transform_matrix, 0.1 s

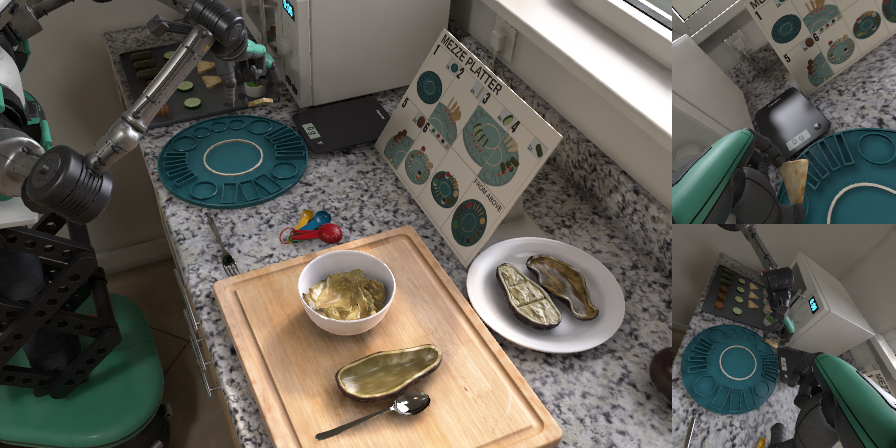R 471 -330 290, 0 0 -100, 50 87 0, 29, tips 16 16 107, 16 78 108, 6 43 75, -10 41 66, -21 39 59. L 585 -84 110, -4 -11 -99, -100 9 3, 34, tips 15 -14 125, 15 -80 125, 6 -45 63, -10 -43 56, -22 -42 51. Base. Camera 211 -1401 973, 29 68 -67, 92 -39 0
right matrix: -0.867 0.498 -0.002 0.471 0.498 0.867 -0.003 -0.330 0.000 -0.004 -1.000 0.290; gripper: 0.029; thumb: 0.016 0.016 0.107; index: 0.016 0.078 0.108; middle: 0.006 0.043 0.075; ring: -0.010 0.041 0.066; little: -0.021 0.039 0.059
left matrix: -0.083 -0.996 -0.044 0.585 -0.990 0.088 -0.109 -0.084 0.112 0.034 -0.993 0.110; gripper: 0.034; thumb: 0.015 -0.014 0.125; index: 0.015 -0.080 0.125; middle: 0.006 -0.045 0.063; ring: -0.010 -0.043 0.056; little: -0.022 -0.042 0.051
base: 0.000 0.000 0.000

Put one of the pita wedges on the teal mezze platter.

right matrix: -0.867 0.498 -0.003 0.472 0.498 0.867 -0.003 -0.330 0.001 -0.005 -1.000 0.290; thumb: 0.015 0.017 0.107; middle: 0.006 0.043 0.074; ring: -0.010 0.041 0.065
left matrix: -0.241 -0.965 -0.104 0.601 -0.892 0.262 -0.368 -0.138 0.383 0.004 -0.924 0.106; gripper: 0.018; thumb: 0.016 -0.026 0.123; index: 0.016 -0.068 0.124; middle: 0.006 -0.044 0.063; ring: -0.011 -0.042 0.056; little: -0.022 -0.042 0.050
